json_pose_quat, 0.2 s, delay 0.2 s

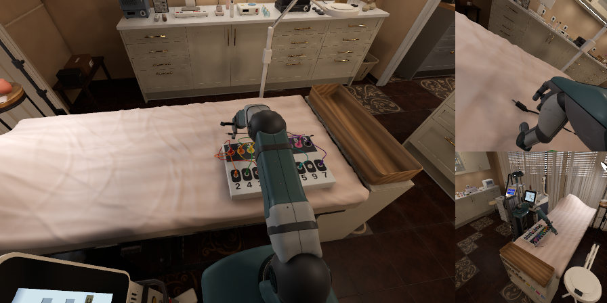R 798 -45 28, 5 16 -99, 95 -31 0, 35, tips 15 12 111, 15 82 112, 7 44 74. Base. Head -12 49. Camera 17 156 798, 64 -14 -75, -21 -98 0
{"arm": {"position": [0.798, -0.045, 0.028], "rotation": [0.051, -0.807, -0.584, -0.070], "gripper": 0.035, "thumb": [0.015, 0.012, 0.111], "index": [0.015, 0.082, 0.112], "middle": [0.007, 0.044, 0.074]}, "base": [0.000, 0.000, 0.000], "head": [-0.214, 0.854]}

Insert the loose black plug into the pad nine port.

{"arm": {"position": [0.803, -0.043, 0.022], "gripper": 0.030, "thumb": [0.016, 0.017, 0.107], "index": [0.016, 0.076, 0.108], "middle": [0.007, 0.044, 0.075]}}
